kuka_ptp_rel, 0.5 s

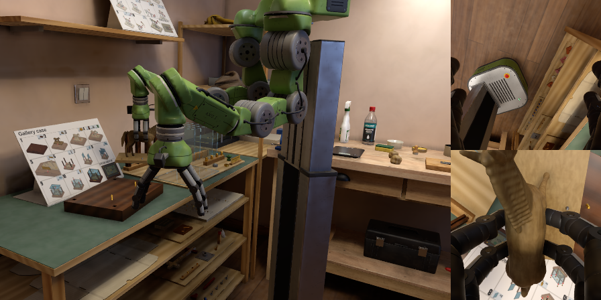R joints 7 -22 90 43 108 143 28, 477 -307 1047, -4 -24 -97, 11 96 -25, 29, tips 19 -23 146, 18 22 146, -18 21 145, -18 -20 145. L joints 35 -10 80 42 120 148 -119, 440 449 1045, 0 0 -100, 92 -39 0, 126, tips 18 74 147, 18 -74 147, -18 -74 147, -18 74 147. Torso joints 817. Base. Camera 524 1223 1356, -25 -94 -23, -97 25 4

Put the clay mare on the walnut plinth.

R: PTP_REL {A1 -8.16, A2 3.12, A3 -5.55, A4 1.69, A5 10.68, A6 -12.06, A7 -15.39}
R: GRIP(14.2)
L: PTP_REL {A1 -0.01, A2 0.06, A3 -0.05, A4 -0.02, A5 0.00, A6 -0.01, A7 0.02}
